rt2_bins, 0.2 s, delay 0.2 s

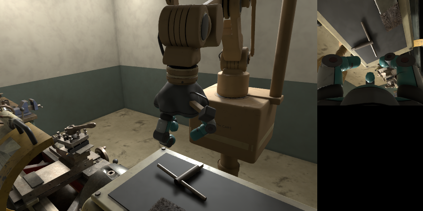R 718 155 1414, -2 -7 -100, 49 -87 6, 45, tips 0 -33 110, 28 16 110, -28 16 110. Camera 1040 385 1623, -70 -63 -34, -65 76 -5

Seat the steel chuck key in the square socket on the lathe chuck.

0 129 128 125 126 128 124 169 128 128 128 128 128 128 128 128 128
